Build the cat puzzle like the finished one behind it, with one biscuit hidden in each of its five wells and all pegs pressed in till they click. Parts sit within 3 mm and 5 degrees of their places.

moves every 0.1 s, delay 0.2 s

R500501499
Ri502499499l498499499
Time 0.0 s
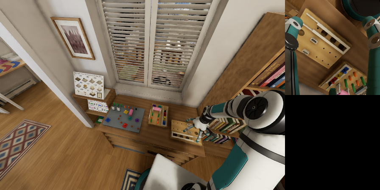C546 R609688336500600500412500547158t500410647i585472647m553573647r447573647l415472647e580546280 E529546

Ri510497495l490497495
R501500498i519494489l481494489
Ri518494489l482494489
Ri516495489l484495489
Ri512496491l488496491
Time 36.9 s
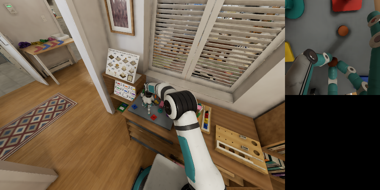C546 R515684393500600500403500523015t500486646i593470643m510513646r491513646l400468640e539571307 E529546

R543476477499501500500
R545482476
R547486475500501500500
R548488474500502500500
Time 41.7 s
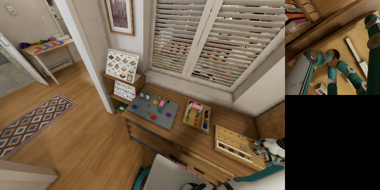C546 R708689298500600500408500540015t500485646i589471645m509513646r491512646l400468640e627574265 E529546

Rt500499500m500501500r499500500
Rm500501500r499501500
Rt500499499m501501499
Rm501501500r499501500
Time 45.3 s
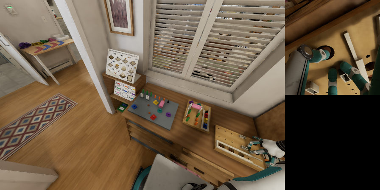C546 R703693300477597507408476531031t500477646i613463629m514519646r486519647l387464629e633584265 E529546

R499485500t500500499
R499491499t500501499
hold
hold
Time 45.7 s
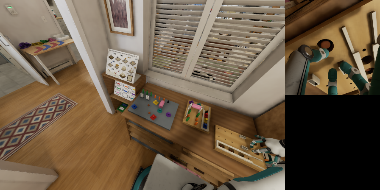C546 R703687301477597507408476531032t500475647i613463629m514519646r486519647l387464629e632581264 E529546

R499500500
E498500
E482501
E452502
E419504
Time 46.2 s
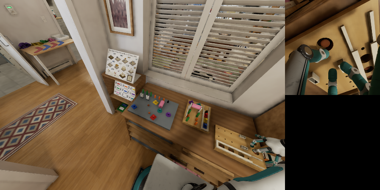C546 R703686302477597507408476530032t500476646i613463629m514519646r486519647l387464629e632581265 E528546

E395505
E389505
E402504
E432503
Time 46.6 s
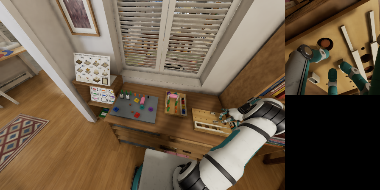C547 R669686364476597499403476498032t500476646i613463629m514519646r486519647l387464629e614581306 E509547

hold
hold
hold
hold
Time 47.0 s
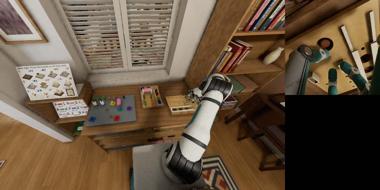C548 R625686405477597493407476471032t500476646i613463629m514519646r486519647l387464629e589581334 E493548

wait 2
R497492499
R493482498
R480474494500503499500
R466471491499506498500t500499500m501501500r499500500
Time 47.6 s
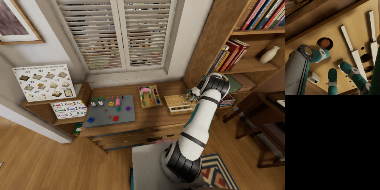C548 R622685407477597492408476470032t500476646i613463629m514519646r486519647l387464629e587580335 E492548

R455475489498508498500
R450482488498509498500
R448488488498510498500
R447491487499510498500
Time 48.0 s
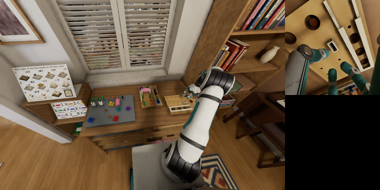C548 R610674404479598493405478477033t500475646i613463629m514520646r486519647l387464629e578566330 E492548

R447494487499510498500
R447495487498510498500
R447496487498509498500
R447496487499509498500
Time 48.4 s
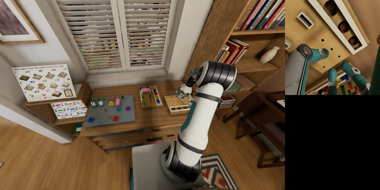C548 R587669399482598495402481492033t500475647i613463629m515520646r486519647l387464629e566553323 E492548

R447496488499510499500
R447496488499510499500
R448496487499510498500
R448495487499510498500
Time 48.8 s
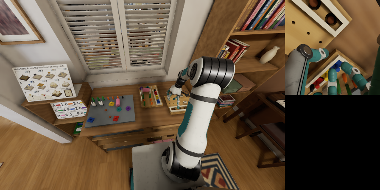C548 R564667394484599495401485507033t500475647i613463629m515520646r486519647l387464629e555546317 E492548

R448495488499510499500
R448496488499509499500
R448496487499509498500
R447496487499510498500
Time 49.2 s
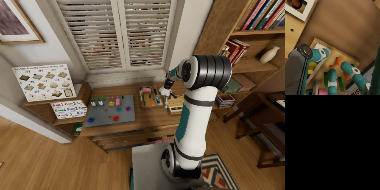C548 R542665388487599496403488522033t500475647i613463629m515520646r486519647l387464629e546541311 E492548

R447496487499510499500
R448496488500510499500
R449496488500510499500
R449496487500510499500
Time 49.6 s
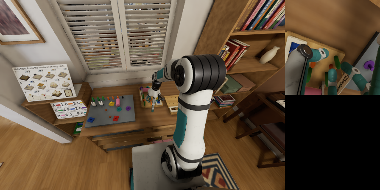C548 R519663383490599496407492536033t500475647i613463629m515520646r486519647l387464629e538539306 E492548

R448495487499510499500
R448496488499510499500
R448497488500510499500
R448498487500510499500
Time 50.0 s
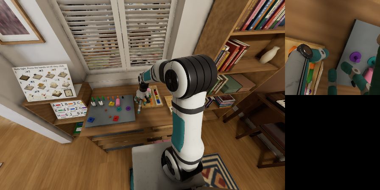C548 R496661377492600497413495550033t500475647i613463629m515520646r486519647l387464629e531539303 E492548

R448498487500510499500
R449500488500510499500
R449502488500510499500
R448504487500510499500
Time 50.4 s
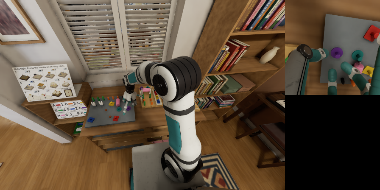C548 R473660372495600498422497562033t500475647i613463629m515520646r486519647l387464629e523540303 E492548

R449507487500510499500
R449510488500510499500
R451515488501510499500
R454521488501509499500
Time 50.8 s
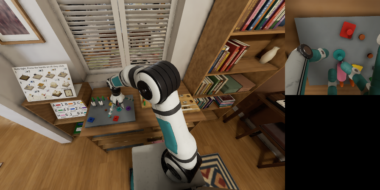C548 R451661367498600499432499573033t500475647i613463629m515520646r486519647l387464629e511545304 E492548

R461531490500507499500
R471538493500506500500
R484534496
R495523498
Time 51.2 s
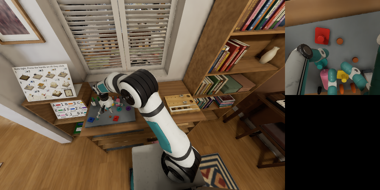C548 R431670362501600500442500582033t500475647i613463629m515520646r486519647l387464629e498555307 E492548

R500512499
hold
R501501499500500500500
hold
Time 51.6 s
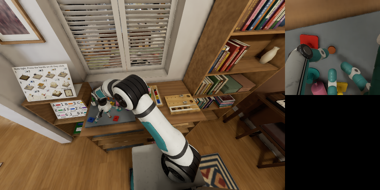C548 R426681361500600500445500583033t500475647i613463629m515520646r486519647l387464629e492561310 E492548

R501501499
R502506499
R503513499
R503521499
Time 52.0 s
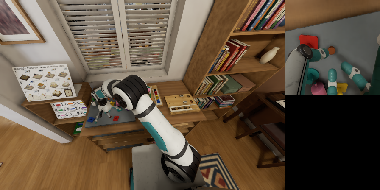C548 R426682361500600500445500583033t500475647i613463629m515520646r486519647l387464629e492561310 E492548

R503526499
R502523499
R501514499
R501506499
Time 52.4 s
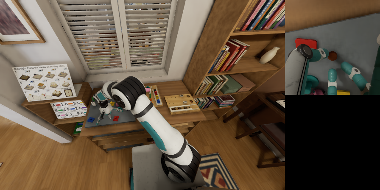C548 R427690361500600500445500583033t500475647i613463629m515520646r486519647l387464629e490564312 E492548

R501502499
Rr500501500
hold
Rt500502500m499499500r501499500
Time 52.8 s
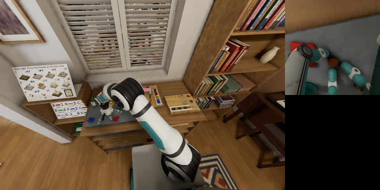C548 R427693361500600500445500583033t500475646i613463629m515520646r486519646l387464629e489566313 E492548

Rt500505500m497496500r503496500
Rt500508500m495494500r505493500
Rt500510500m494492500r507491500
Rt500505500m497496500r503496500
Rt500501500r501500500
Rt500504498i499500501m498497498r502497498l501500501
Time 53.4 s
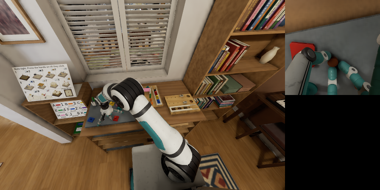C548 R427693361500600500445500583019t500483647i613463629m511515647r490514647l387464629e489566313 E492548

Rt500507496i494502505m497495497r504495497l504501504
Rr504495497l506502505
Rt500507496i494502505m496495497r504494497l506502505
Ri494502505l506502505
Ri494502505l506502505
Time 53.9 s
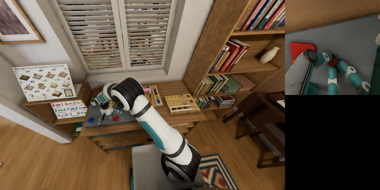C548 R427693361500600500445500583016t500485646i608465633m510514647r491513647l392465633e489566313 E492548

Rt500506497i494502504l506502504
R501499499i494502504l506502504
R501491499i494502504l507502504
R502480500i493502504l507502504
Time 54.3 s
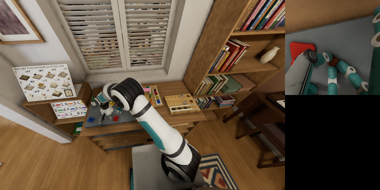C548 R427693360500600500445500583015t500485646i601467639m509513646r491512647l399467638e489566313 E492548

R508465502500501500500t500504498m498497498r503497498l507502504
R516455504500502500500i498501501l503501502
R527454508500502500500l499500500
R536461511500503500500i502500499
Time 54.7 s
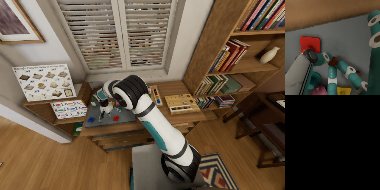C548 R429682361500600500445500584015t500485646i594469643m509513646r491512647l406470643e492562311 E492548

R544470513500504500500t500505498i501500499m497496498r503495497l499500499
R549477514500504499500i499500500l502500500
R552484515500505499500t500506497i497501502l503501501
R552489516500505499500i496501502m497496497l503501502
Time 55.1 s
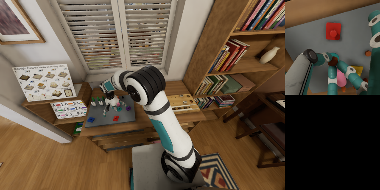C548 R445667367500600500449500586015t500485646i595470642m510513646r491512647l406469642e505550307 E492548

R553493517500505500500t500505498m497497498
R554496517500504500500t500504498i499500500r502496498l501500501
R554498516500504499500i503499499m498497499l498499499
R554499516500505499500i504499498r502497498l497499498
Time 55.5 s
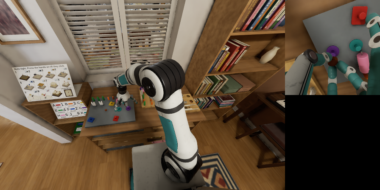C548 R467662374500600500456500590015t500485647i591471644m509513646r491512646l408470644e516544306 E492548

R554500516501505499500m498497498r503496498
R554500516501505499500
R554500516500505499500
R554500516500505499500
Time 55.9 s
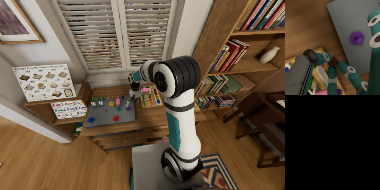C548 R490662382500600500462500592015t500485646i594470643m509513646r491512647l406469643e525541306 E492548

R554500516500504499500t500506497i499500500m497496498r503496497
R554500516501504500500t500504498i500499500m498497499r503497498
R555500517501505500500t500505497m498497498r503496497
R554500516500505499500t500504498i502499499m498497498r503497498l499500500
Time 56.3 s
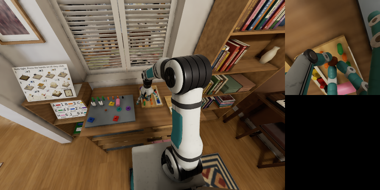C548 R510661388501600500468501595015t500485646i594470642m509513646r491512647l406469642e533541309 E492548

R554501516500505499500t500505498i501500500r503496498
R554501516500505499500t500504498r502496498
R554500516501505499500
R554500516501504499500
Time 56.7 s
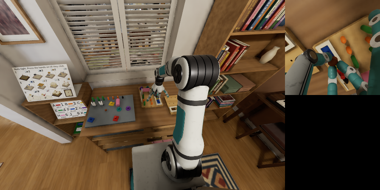C548 R536661397501600500475500597015t500485647i596469642m510513646r491512647l405469642e540542312 E492548

R554500516500504499500t500505498
R554500516500505500500t500504498i500500499l499500499
R554501516501505500500
R554501516501505499500
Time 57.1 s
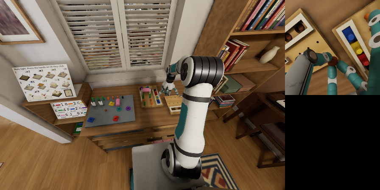C548 R559661405501600500482500598015t500485647i595469642m509513646r491512647l405469642e548546318 E492548

R553500516500505499500
R553500516500505499500i501500500
R553501516501504499500
R553503516501504499500
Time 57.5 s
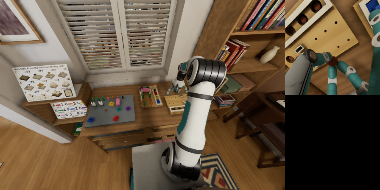C548 R582661412501600500489500599015t500485647i595469641m509513646r491512647l404469641e557551324 E492548

R553506516500505500500r503497498
R552510516500505500500
R550517515501504499500
R546525513501504499500t500505497r503496497l501500500
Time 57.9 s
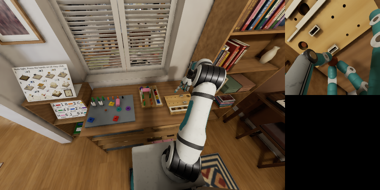C548 R605663420501600500496500600015t500485647i596469641m509513646r491512647l404469641e568561331 E492548

R537535511501503499500t500506497i498501501r503495497l502500501
R527542508501503499500i496501502m497496498l503501502
R515537504t500506497i495501503l504501502
R506526501i496501502l504501502
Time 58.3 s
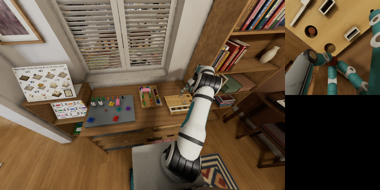C548 R623675426502600500502500600015t500485646i595469642m510513646r491512646l405469642e578577339 E492548

R500512500m498497498
R498504499t500504498i501500499r502497498l499500500
Ri504499498l497499499
Rl496499498
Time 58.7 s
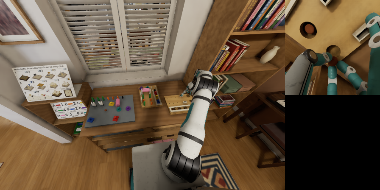C548 R626685426502600501503499600015t500485646i591470644m509513646r491512646l409470644e581586341 E492548

R499501499i504499498
R499508499
R498515499
R498517499
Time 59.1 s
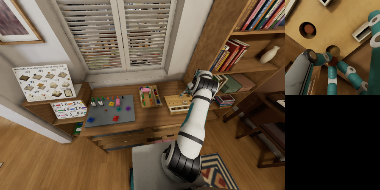C548 R626685427502600501503499600015t500485646i595469642m509513646r491512646l405469642e581586341 E492548

R498515498t500503498m499498499l499500500
R499509499t500501500m500499500r501499500l499500500
R499503499500500500500t500499500m500501500r500501500l501500500
Rm500501500r499501500l501500500
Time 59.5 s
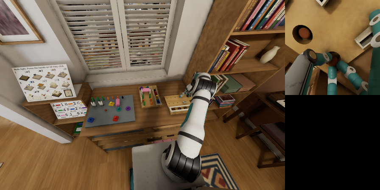C548 R625691426502600501503499600015t500485646i596469642m510513646r491512646l404469642e581589343 E492548

Rm500501500
R500500499t500499500m501501500r499501500
Rt500497500m502502500r498502500
Rt500493500i505498497m504505500r497505500l494498497
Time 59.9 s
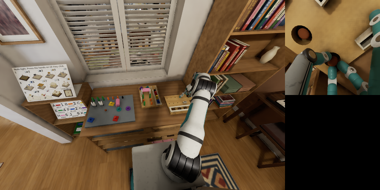C548 R625692426502600501503499600018t500483647i596469642m510514647r490513647l405469642e581589343 E492548

Ri510497493m503504500r497505500l490497493
Rt500497500i512496492l488496491
Ri510497492l490497492
Ri507498494l493498494
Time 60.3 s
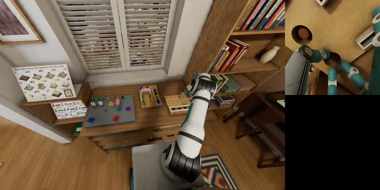C548 R625692426502600501503499600029t500477647i602467637m513518647r487518647l398467638e582589343 E492548

Ri503499497l495498496
Ri502499498
hold
hold
R499498503506500500500t500499500
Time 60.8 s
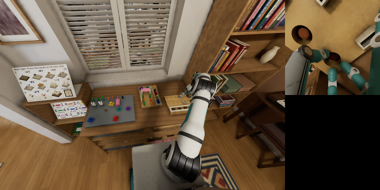C548 R625692426502600501503499600031t500477647i608465633m514519647r486519647l387463629e582589343 E492548

R498495507513500501500
R498495509516500501500i506498494
R498498508516500501500
R499505505510500500500i503499498
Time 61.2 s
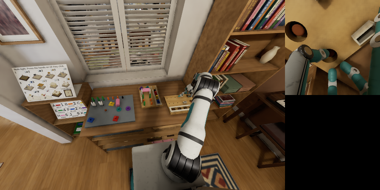C548 R625690429501599513503487599031t500476647i608465634m514519647r486519647l387463629e582585341 E492548

R500509501i502499498
R500507500i503499497
R502502500
R503502500
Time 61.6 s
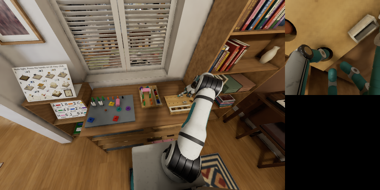C548 R625692432501597524503476597031t500477646i611464631m514519647r486519647l387463629e582581339 E492548

R503501500
R502495499
R500488499t500498501
R499484499
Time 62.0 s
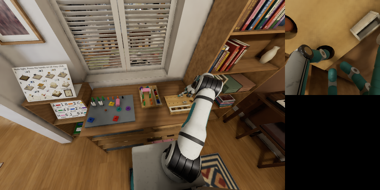C548 R626692432501597524503476597031t500477646i613463629m514519647r486519647l387463629e582582339 E492548

R499485499
R500490500t500501500
hold
hold
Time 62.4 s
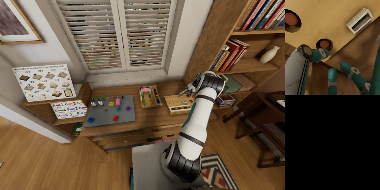C548 R626686432501597524503476597032t500475647i613463629m514519647r486519647l387463629e582579338 E492548

hold
R499490498
R496479498
R486467496
R473462493499501500500
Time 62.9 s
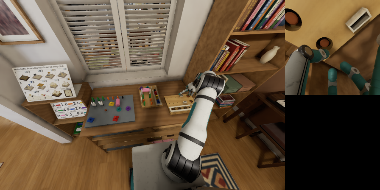C548 R626685432501597524503476597031t500477647i613463629m514519647r486519647l387463629e582578337 E492548

R461464490499502501500
R453473488498503501500t500499500m501501500r499501500
R448481487498503501500
R446486487498503501500
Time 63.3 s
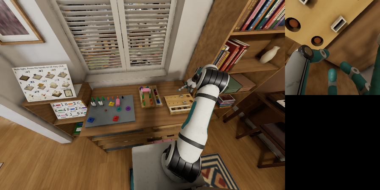C548 R616670429501597523504477597031t500477647i613463629m514519647r486519647l387463629e575566332 E492548

R446491487498503501500
R446494487498503501500
R445496486498503501500
R445497486498503501500
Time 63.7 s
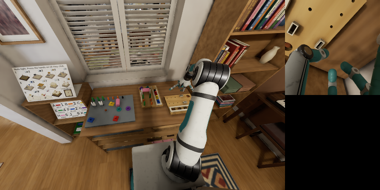C548 R596663425501598521509479597033t500476647i613463629m515520647r486520647l387463629e563555326 E492548

R445498486498503501500
R445500486498503501500
R445500487498503502500
R446500487498503502500
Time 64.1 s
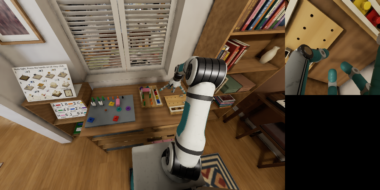C548 R570661418501598518514482597033t500476647i613463629m515520647r485520647l387463629e553548321 E492548

R446500486498503501500
R445501486498503501500
R445500487498503501500
R446501486498503501500
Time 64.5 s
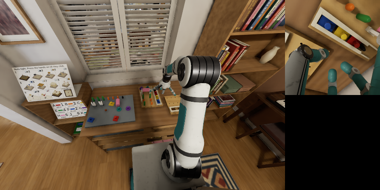C548 R546661412501599515519485597033t500476647i613463629m515520647r485520647l387463629e545545317 E492548

R446500486498503501500
R446500487498503501500
R446500487499503501500
R446500487499503501500
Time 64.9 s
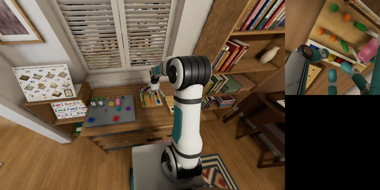C548 R522661406501599512524488596033t500476647i613463629m515520647r485520647l387463629e536544314 E492548

R446500486498503502500
R446500486498503502500
R447501486498503501500
R447500487498503501500
